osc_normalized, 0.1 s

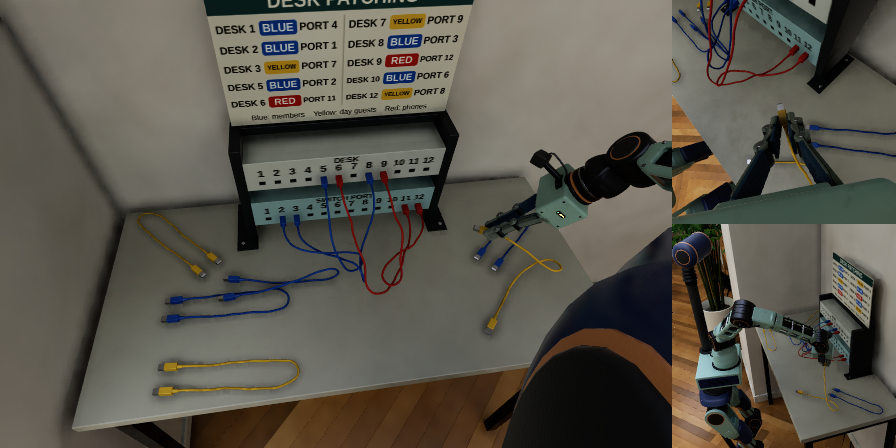R 534 -90 174, 20 47 -86, 92 -38 1, 13. Base. Camera -2 252 820, 64 -1 -77, 1 -100 2

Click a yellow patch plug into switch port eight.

[0.037, 0.063, 0.019, -0.008, 0.000, -0.124, 0.91, 0.000, 0.000, 0.000]
